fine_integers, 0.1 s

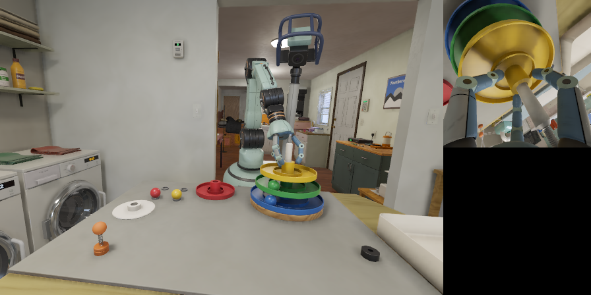R 417 104 162, 41 19 -89, 80 38 46, 56, tips 0 -34 146, 32 18 147, -32 18 146. Base. Camera 1110 -45 321, -98 -11 -17, -12 99 2
41716,10391,16229,15134,23916,5771,5590,0,-3385,14631,3247,1848,14665,-3173,1833,14650,0,0,0

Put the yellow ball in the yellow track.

41215,10127,16829,15136,23916,5771,6206,0,-3903,14621,3366,1997,14647,-3384,1973,14656,-2,0,0
